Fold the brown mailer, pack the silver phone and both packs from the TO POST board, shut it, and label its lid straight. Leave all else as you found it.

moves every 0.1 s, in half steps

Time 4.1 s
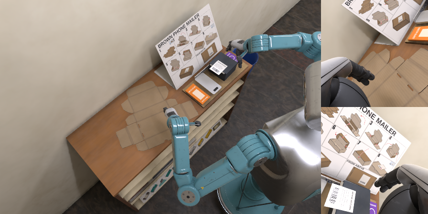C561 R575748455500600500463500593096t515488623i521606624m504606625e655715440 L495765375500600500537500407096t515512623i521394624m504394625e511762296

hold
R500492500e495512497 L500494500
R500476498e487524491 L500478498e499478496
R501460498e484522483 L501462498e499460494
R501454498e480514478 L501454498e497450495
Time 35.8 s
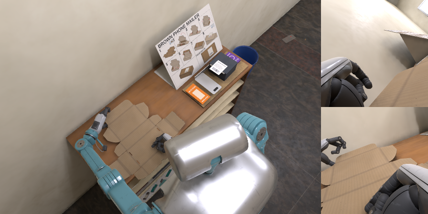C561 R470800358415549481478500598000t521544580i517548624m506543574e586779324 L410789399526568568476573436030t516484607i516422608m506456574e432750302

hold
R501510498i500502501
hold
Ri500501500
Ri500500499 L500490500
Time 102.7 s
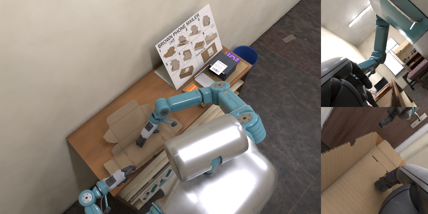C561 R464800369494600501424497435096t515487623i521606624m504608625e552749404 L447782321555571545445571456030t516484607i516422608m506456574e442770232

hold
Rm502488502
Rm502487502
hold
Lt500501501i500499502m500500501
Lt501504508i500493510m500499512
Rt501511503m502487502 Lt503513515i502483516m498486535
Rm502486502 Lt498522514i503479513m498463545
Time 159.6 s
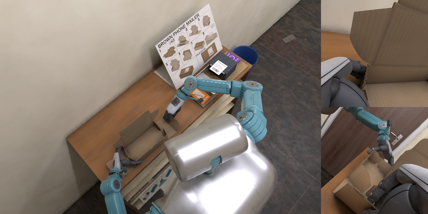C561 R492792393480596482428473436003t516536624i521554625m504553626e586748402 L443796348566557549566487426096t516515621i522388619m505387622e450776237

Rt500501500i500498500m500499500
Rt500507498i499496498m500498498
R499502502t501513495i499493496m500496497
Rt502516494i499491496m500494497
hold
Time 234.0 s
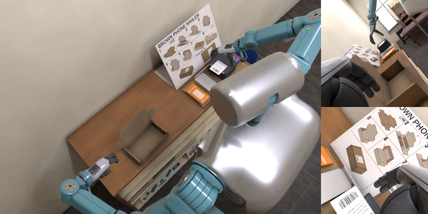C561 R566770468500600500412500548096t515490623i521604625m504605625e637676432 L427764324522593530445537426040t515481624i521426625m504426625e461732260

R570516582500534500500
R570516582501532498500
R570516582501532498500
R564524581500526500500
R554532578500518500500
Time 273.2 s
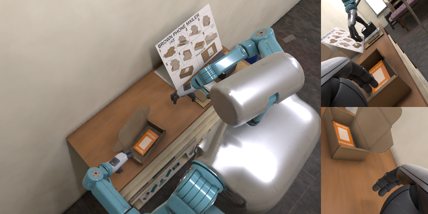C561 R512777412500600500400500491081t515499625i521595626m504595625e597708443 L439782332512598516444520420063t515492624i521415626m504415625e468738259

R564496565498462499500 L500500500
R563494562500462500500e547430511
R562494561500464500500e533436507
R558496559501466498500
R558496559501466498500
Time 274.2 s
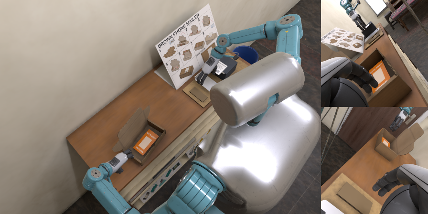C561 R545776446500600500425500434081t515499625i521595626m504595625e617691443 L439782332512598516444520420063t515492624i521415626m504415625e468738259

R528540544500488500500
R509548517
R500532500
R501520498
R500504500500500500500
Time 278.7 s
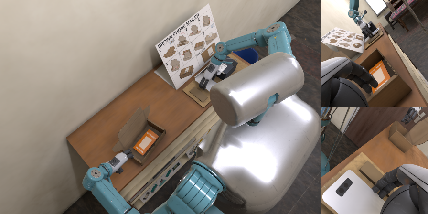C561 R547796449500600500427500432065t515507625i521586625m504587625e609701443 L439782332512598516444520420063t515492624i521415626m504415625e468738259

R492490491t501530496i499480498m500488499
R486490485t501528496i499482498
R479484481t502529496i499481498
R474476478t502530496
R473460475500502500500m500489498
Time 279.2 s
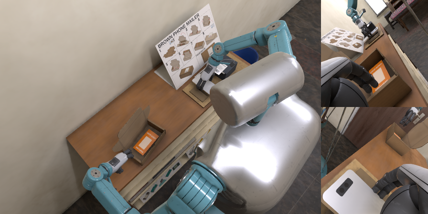C561 R542792444500600500427500432065t515507625i521586625m504587625e609699444 L439782332512598516444520420063t515492624i521415626m504415625e468738259

R470442471500506500500
R462430462500516500500
R449428452500526500500e506462506
R442444445500532500500e491466508
R436470442498536499500e471478511
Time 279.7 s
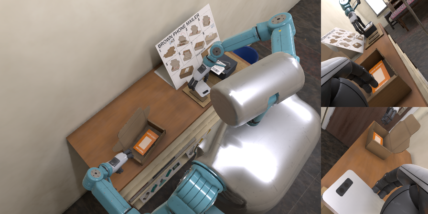C561 R530776433501600501415501448065t515506625i521586625m504587625e610691445 L439782332512598516444520420063t515492624i521415626m504415625e468738259

R438488443497538501500
R440494444497536501500e458504508
R443496444499536502500e461524503
R439496442500538500500e460542498
R435494441499540502500
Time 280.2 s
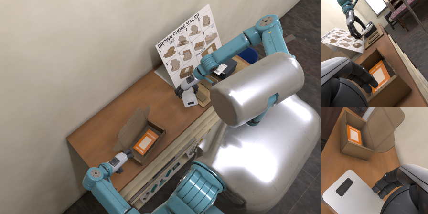C561 R514775418501600500402501478065t515506625i521586625m504587625e599694447 L439782332512598516444520420063t515492624i521415626m504415625e468738259

R434496443499540502500
R434496443502540501500t500530496
R435498441502540501500
R437500441499540502500e418552473
R440504440499540502500
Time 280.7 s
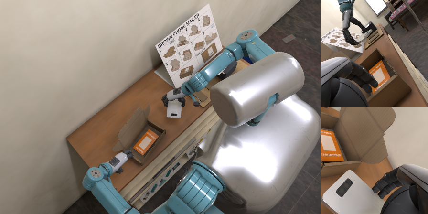C561 R496775402500600499401500514065t514507625i521586625m504587625e581709442 L439782332512598516444520420063t515492624i521415626m504415625e468738259

R439504437502540501500
R441506434500540500500
R441506431500536500500
R439508430500532500500e410536427
R434508427502526501500e412526421
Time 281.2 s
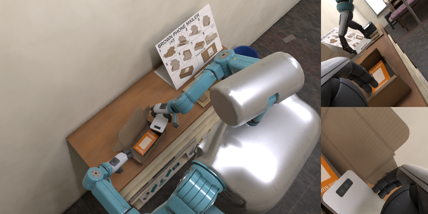C561 R480777385500600499411501546065t514507625i521586625m504587625e558722427 L439782332512598516444520420063t515492624i521415626m504415625e468738259

R431510423502520501500e416520414
R429512419500514500500e420514410
R427512418500512500500e426508404
R435514428500512500500e440502408
R450518446
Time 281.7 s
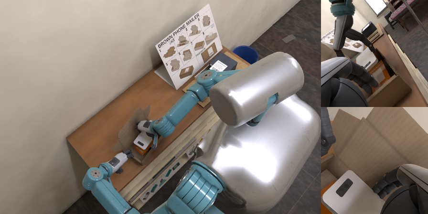C561 R462780365501600499418501557065t514507625i521586625m504587625e537725402 L439782332512598516444520420063t515492624i521415626m504415625e468738259

R470516469
R488510489t502530496
hold
hold
hold
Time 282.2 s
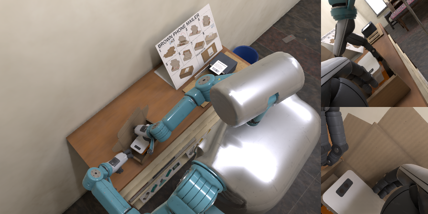C561 R459782362500600500418500557065t514506625i521586625m504587625e535725396 L439782332512598516444520420063t515492624i521415626m504415625e468738259

R496504502500498500500 L494508490504496498500t500503500i501496499m500496500
R493510505500496500500 L488512481506494497500t500509500i501491499m500491500
R493516505500496500500 L490510485t500513500i500487500m500487500
R495520501
R497522501500498500500
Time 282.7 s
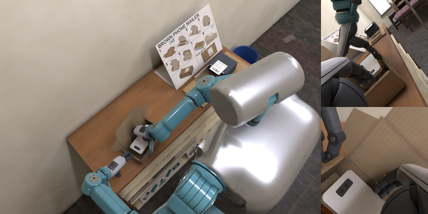C561 R458786363500600500417500555065t515506625i521586625m504587625e535726396 L437784329513597519446523419089t515505624i521401626m504402625e469738258

R499524502
R499526502
R500524500
R500522500
R502520501
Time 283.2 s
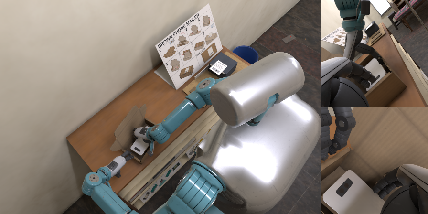C561 R457792363500600500416500555065t515507625i521586625m504587625e536728393 L437784329513597519446523419090t515506624i521401626m504401625e469738258

R503518499
R501516498
hold
Rt503529496
hold
hold
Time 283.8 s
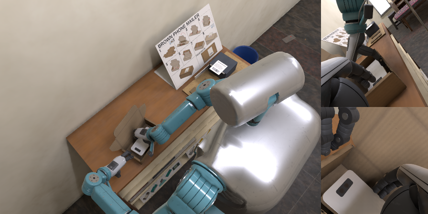C561 R457794363500600500416500555065t514507624i521586625m504587625e536728392 L437784329513597519446523419090t515506624i521401626m504401625e469738258

L515510530497498501500t500497501m501501500
L530522559497496501500t500493501i500503500m501502500
L536528562496498502500t500498500i500501500m500501500
L528528547t500495500i500503500m500502500
L523524536t500502499i500500499m500501500
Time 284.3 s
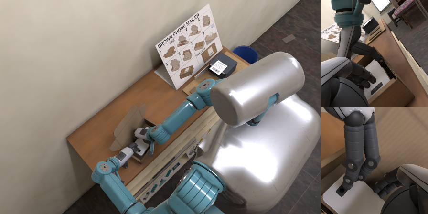C561 R457794363500600500416500555065t515507624i521586625m504587625e536728392 L444790341511598516447520418082t515500625i521404626m504403625e471741264

L520520533
L519514532i500499500
Rt502522498i500486499m500492499 L515510525
Rt501507500i500495500m500497500 L512510516
Rt500499500i500501500m500501500 L505512507
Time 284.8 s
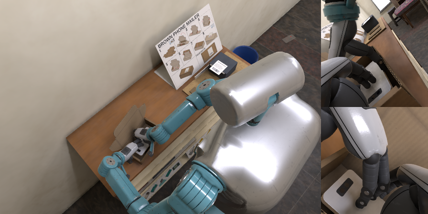C561 R457794363500600500416500555066t515506625i521587625m504588626e536728392 L448793348511598517447520418085t515503624i521403625m504403625e473744269

Ri500501500m500501500 L501512503
R504506498t500498500i500501500m500502500 L500512500
Ri500501500 L501514498
Rt500497500 L499516497497500501500
L501518498
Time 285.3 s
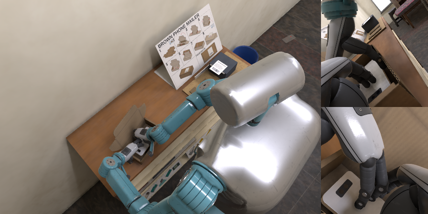C561 R458794363501600499417501555069t514506625i521590625m504590626e536728392 L448795348511598518447521418086t515503624i521403625m505402624e473744269

Rt500496499m500500499 L501520498
Rt501495499i500499500 L501520498m499502502
Rt501499499i500497500m500499499 Li500501500
Rt501504500i500495500m500498499 Lm499503503
Rt501502500 Lm498503503
Rt501500501i500497501m500499500 Li500502500m498503503
Rt500499500i500498500 Lm498503503
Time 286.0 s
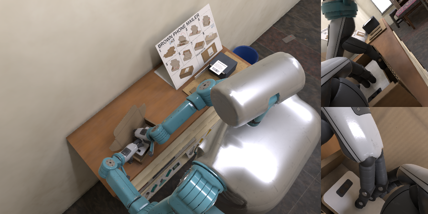C561 R458794363501600499417501555068t514507625i521590625m504590626e536728392 L448795348512597520447523418085t515503624i521404625m505402625e473744270

Rt500498500
Rt500499500i500497500 Li501500500m498504502
R501504498t501501500 L501512498i500499500m498504502
R501502498t501500500 L501502498
L503500499
R504502498502502501500t500499500 L503502499495500501500
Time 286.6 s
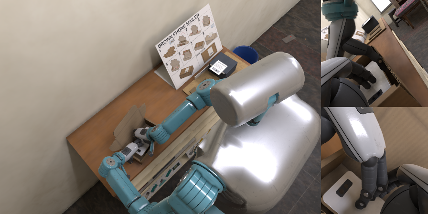C561 R458794363501600500417501555068t515507625i521590625m504590626e536728393 L448794348512598518447521418085t515503624i521403625m503404626e473744269

R509502496502506501500 L504504498495504501500
R513502494500508500500i500498500 L505504496496506502500
R514502492499508502500e503502499 L507504495497508501500m500503500
R517502491502510501500e501502498 L510506494497510501500
R517502491502510501500 L509506496497512501500
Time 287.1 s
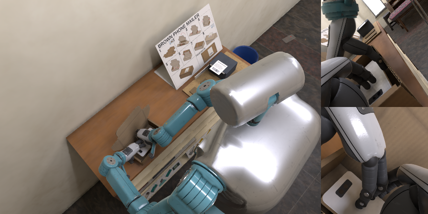C561 R461794362500600500421500561068t514507625i521590625m504590626e536729392 L450794347512598517441521422085t515503624i521403625m503404626e473744269

R517502491500510500500t501500500 L509504496497512501500m501502499
R517502491500510500500 L509504496497510501500
R514502492500510500500 L507504495497508501500
R510502494500508500500 L506504497497506501500
R506502497 L504504498498506499500
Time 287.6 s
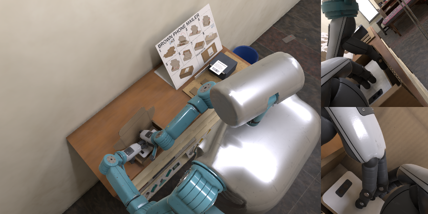C561 R464794360500600500426500567068t515507625i521590625m504590626e537731391 L452794347513598515435520426084t515503624i521403625m504404625e472743270

hold
R503502499 Lm501501500
Rt499500500 Lm501500501
hold
Ri500497501
Rt499502500i500496501m500498500 L501506498
Rt499505499i500494500m500497499 L503512499
Rt500508499i500493500m500496499 L503518499
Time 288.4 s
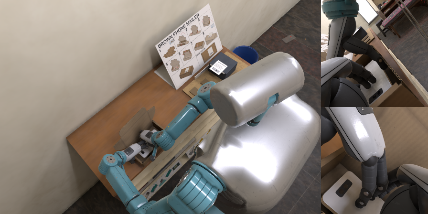C561 R464794360500600500426500568067t515507625i521589626m504590626e537731391 L452794346514598516435521427084t515503624i521403625m505404625e471743270

Ri500492500 L502524497m500500501
Rt500505500i500496500m500498500 L502526497
R500498500t500500501i500499500m500499500 L504524498
R500494500t500503500i500498500
R500490500t500508499i500494500m500497499
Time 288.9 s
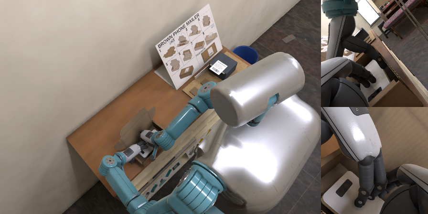C561 R464793360501600500426501568067t515508625i521590625m504590626e537731391 L452795346516597518435524428086t515503624i521403625m505402624e472744271

R498486499t501517498i500488500m500493499 L505522499491500504500
R497488501t501514498 Lm499502503
R496490502t501513498i500490499m500492499 Lm499503503
R497490505t499492501i500501500m500496501
R498492503m500498501 Lm498503503
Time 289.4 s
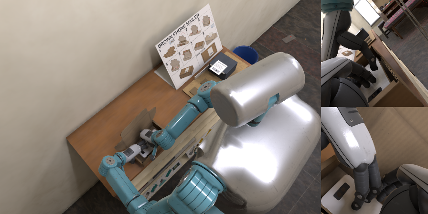C561 R464790360500600500426500568040t516524623i521577625m504581625e537730392 L452795346515597518435524428085t515503624i521403625m505402624e472744271

Rt499489501i500503500
R497500501i500501500
hold
L499502502500500500500m499503503
hold
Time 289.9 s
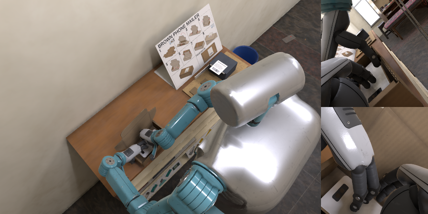C561 R464790360500600500426500568052t515513624i521580625m504581625e537730392 L452795346516597520435526428085t515503624i521403625m504403626e472744270

hold
L500504500
Lm500502500
hold
L501512498494500503500m500502499
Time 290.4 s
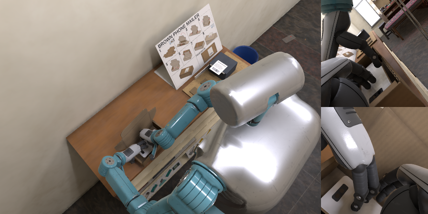C561 R464790360500600500426500567052t515513624i521580625m504581625e537730392 L452795347516597520435525428085t515503624i521403625m504403627e472744271

R499502502 L502522497490500506500
L502526497488500505500
L502524497491500504500
hold
Lm500505502
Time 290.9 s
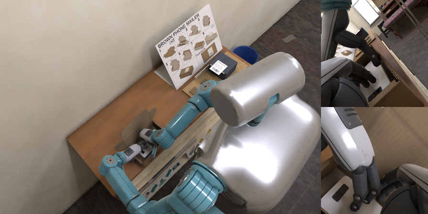C561 R464790360500600500426500567052t515513624i521580625m504580625e537730392 L452795347515597518435523428086t515503624i521403625m504401624e472744271

Lm500506502
hold
Li500501501m500507503
R497502501
hold
Lm500508502
Li500501500
Lm501508503
Lm501509503
R499494502t500503500i500497500m500497500
R502474504t500505500m500498500 Li500501499
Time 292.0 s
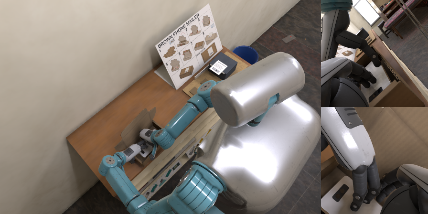C561 R464790360500600500426500567051t515514624i521580625m504580625e537730392 L452795347515597519435524428085t515503624i521403626m504402625e472744271

R508458509500498500500t501513498i500492499m500496499 Lm500509502
R514462515500488500500t501500500i500499500m500499500
R517472519500478500500t500500501i500499500m500499500 Li500499500m500510502
R519482523501468498500t500510499i500493500m500496500
R521486524501464498500t500501500i500499500m500497500 L503524495
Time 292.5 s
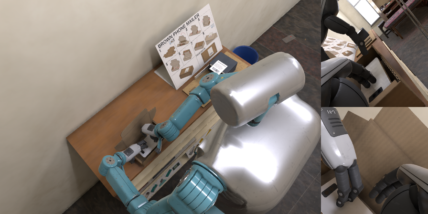C561 R468781364500600500417500556038t515522624i521574625m504576625e540728403 L452795347515597519435524428085t515503624i521403625m504402625e472744271

R522486522498464499500e526480563
R524486523498464499500
R523486525500462500500 Lm500510502
R523488525500462500500 Lm500511502
R523490525499464502500t500499500
